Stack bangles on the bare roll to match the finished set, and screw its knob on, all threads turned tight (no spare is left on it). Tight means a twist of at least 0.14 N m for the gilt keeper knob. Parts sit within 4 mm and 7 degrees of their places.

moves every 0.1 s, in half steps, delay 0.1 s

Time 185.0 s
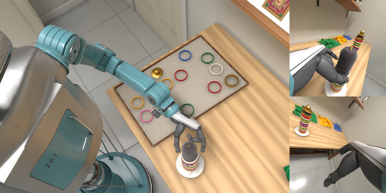C561 R477701198500600500597500476096t515488623i521606624m504606625e387680198 L505736324496560420400500504047t516495624i515411625m506456574e425709409

L541496570500518500500
L538518586500514500500
L525534595e529432555
L512546598500498500500
L499552592498496500500
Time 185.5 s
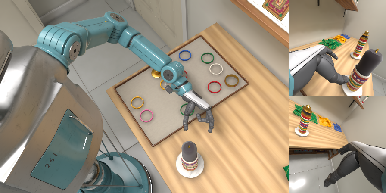C561 R477701198500600500597500476096t515488623i521606624m504606625e387680198 L513739345487561421401500516047t516495624i515411625m506456574e441690428

L489556587498494500500
L483558587500494500500
L480560584500494500500
L476562582500496500500
L475562574500496500500
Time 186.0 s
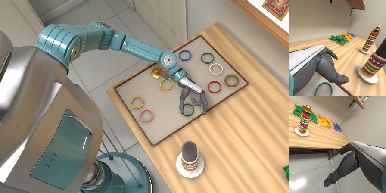C561 R477701198500600500597500476096t515488623i521606624m504606625e387680198 L510754368492560420401500510047t516495624i515411625m506456574e427697426

L476558562
L482550544
L489538525
L495526512
hold
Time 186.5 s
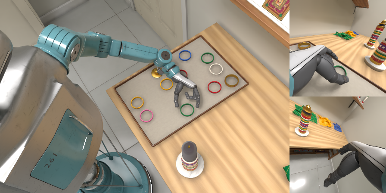C561 R477701198500600500597500476096t515488623i521606624m504606625e387680198 L505766380493559420400500509047t516495624i515411625m506456574e423703420

hold
L502500500
hold
L500502500
L500516500
L502532500
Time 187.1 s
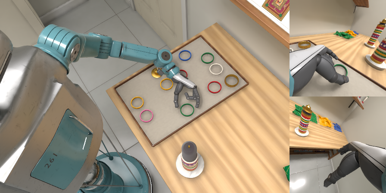C561 R477701198500600500597500476096t515488623i521606624m504606625e387680198 L505769381493560420400500509047t516495624i515411625m506456574e424704418

L502534498
L500528498
L498516500502500500500
Lt499500500
L498506500i499499500
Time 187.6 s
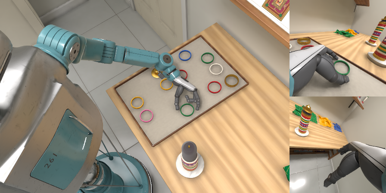C561 R477701198500600500597500476096t515488623i521606624m504606625e387680198 L505774381493560420400500509047t517496624i516411625m506456574e427706414

hold
Lt497500500
Lt498495500i499506500
Lt498489500i499511500
Lt498488500i499512500
Lt498498500i499502500
Lt498496500i499506500m500500498
Lm500500497
Lt498496500m500500497
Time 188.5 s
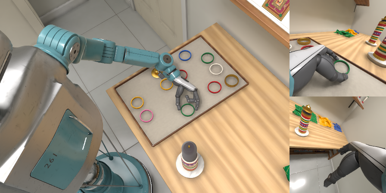C561 R477701198500600500597500476096t515488623i521606624m504606625e387680198 L505773381493560420400500509036t517488625i516417626m506456573e427706414

Lt498495499m500500497
hold
Li499507499m500500497
hold
L496504500i500507499m500500497
L496494500t499494500i500507500
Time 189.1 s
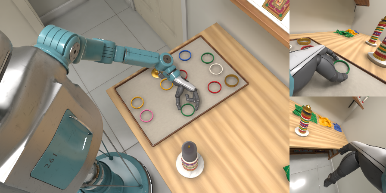C561 R477701198500600500597500476096t515488623i521606624m504606625e387680198 L505774381493560420400501509036t517488624i516418625m506456568e427706414

L498478498
L505454494e485478535
L511436487500502500500
L519420474
L526410462500504500500
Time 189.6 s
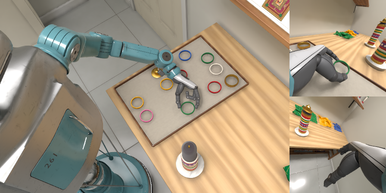C561 R477701198500600500597500476096t515488623i521606624m504606625e387680198 L506765379492561421400500509035t516488624i516419626m506456566e424702421

L529408453498504500500
L530410445498504500500e534454538
L530412439498506500500e545450535
L528416436500506500500
L525418432500504500500
